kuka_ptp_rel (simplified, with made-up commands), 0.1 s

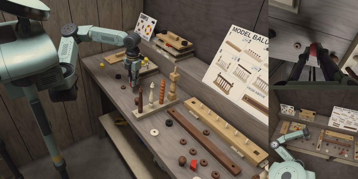R joints -68 108 76 123 67 91 -73, 603 14 75, 0 -1 -100, 27 -96 1, 20. Torso joints 618. Base. Camera 113 -821 763, 41 68 -61, 86 -51 0

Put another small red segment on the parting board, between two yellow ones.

PTP_REL {A1 -0.05, A2 -0.01, A3 0.39, A4 -3.89, A5 0.25, A6 1.12, A7 2.90}
GRIP(0.1)
